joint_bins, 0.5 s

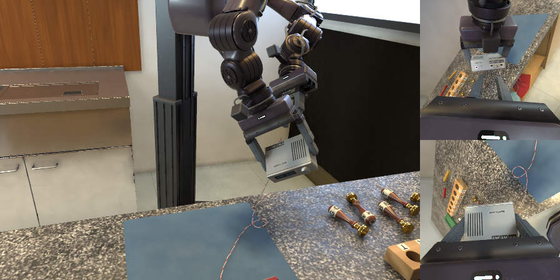R joints 112 7 133 107 56 -22 65, 480 -448 134, 56 6 -83, -82 -5 -56, 100. L joints 63 -11 -86 71 -30 -24 -152, 451 -351 183, 28 -74 -62, -82 15 -55, 28. Torso joints 853. Camera 617 -1064 450, -43 80 -42, 88 48 3

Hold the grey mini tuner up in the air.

131 114 126 133 134 126 175 208 129 121 127 119 128 129 127 66 128
